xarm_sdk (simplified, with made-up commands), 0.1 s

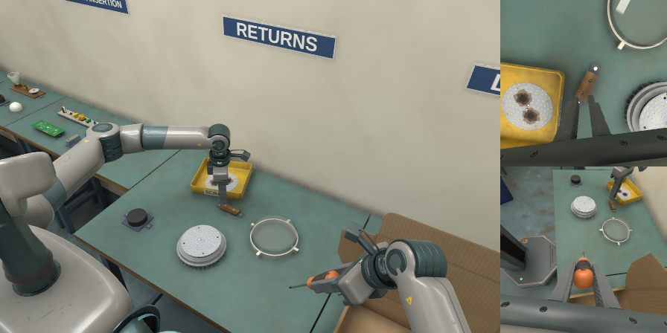R 421 -349 272, 15 55 -82, 97 -26 0, 32. L 690 128 54, -1 0 -100, -81 -58 0, 19. Base. Camera -49 -470 968, 65 42 -63, 54 -84 -1
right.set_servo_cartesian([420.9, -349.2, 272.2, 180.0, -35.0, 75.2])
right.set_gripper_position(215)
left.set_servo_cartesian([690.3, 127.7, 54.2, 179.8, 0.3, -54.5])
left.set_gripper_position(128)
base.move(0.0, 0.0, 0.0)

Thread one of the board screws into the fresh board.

right.set_servo_cartesian([420.7, -349.1, 272.4, 179.9, -35.0, 75.3])
right.set_gripper_position(0)
left.set_servo_cartesian([690.3, 128.2, 51.8, 179.9, 0.0, -55.0])
